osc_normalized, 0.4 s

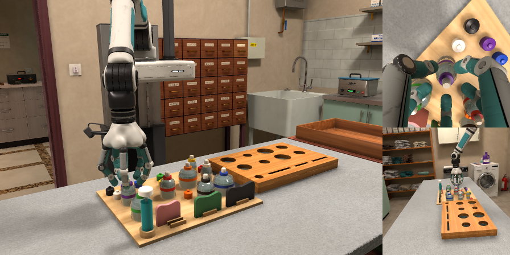R 617 -205 77, 0 0 -100, 4 100 0, 48, tips 0 -32 147, 30 -9 147, 19 26 147, -19 26 147, -30 -9 147. Base. Camera 1358 -375 382, -88 42 -23, 43 90 -1

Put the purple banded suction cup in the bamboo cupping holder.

[-0.004, 0.005, -0.185, 0.000, 0.000, 0.000, 0.40, 0.000, 0.000, 0.000, 0.000, 0.000, 0.000, 0.000, 0.000, 0.000, 0.000, 0.000, 0.000, 0.000, 0.000, 0.000, 0.000, 0.000, 0.000]
